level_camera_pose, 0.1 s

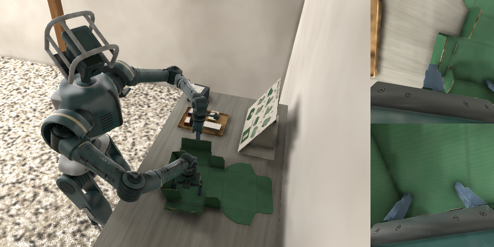R 35 1121 926, 2 100 10, 98 0 -18, 100. L 87 1015 1178, 1 100 0, -17 0 -98, 0. Base. Camera 1136, 1 62 79, 100 -2 0
R509780482502600510598500482100 L522754545501600500483500402000 B500500500

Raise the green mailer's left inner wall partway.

R509783481502599510598500482100 L520752534500600500483500402000
